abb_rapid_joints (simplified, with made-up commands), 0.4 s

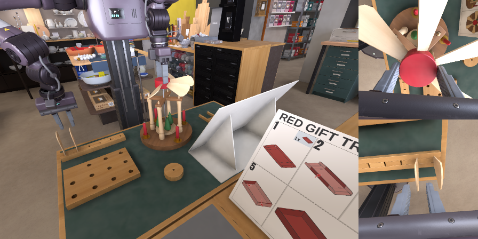R joints 66 75 -95 111 -73 -10 -56, 316 -351 147, -17 0 -99, 0 -100 0, 26. L joints 104 18 -110 108 -71 8 81, 404 27 278, 0 0 -100, 99 -15 0, 63. Torso joints 886. Base. Camera 1029 -287 483, -73 46 -50, 54 84 -3
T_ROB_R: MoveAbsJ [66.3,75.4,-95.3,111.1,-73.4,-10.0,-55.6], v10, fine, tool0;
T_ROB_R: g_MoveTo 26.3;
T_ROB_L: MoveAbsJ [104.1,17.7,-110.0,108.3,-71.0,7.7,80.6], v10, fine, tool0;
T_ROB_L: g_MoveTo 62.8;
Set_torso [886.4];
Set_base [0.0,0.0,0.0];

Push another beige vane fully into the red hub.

T_ROB_R: MoveAbsJ [63.2,72.9,-96.6,107.3,-69.2,-11.5,-57.4], v80, fine, tool0;
T_ROB_L: MoveAbsJ [104.1,17.7,-110.1,108.2,-70.9,7.7,80.5], v10, fine, tool0;
T_ROB_L: g_MoveTo 53.2;
Set_base [0.1,0.0,0.0];
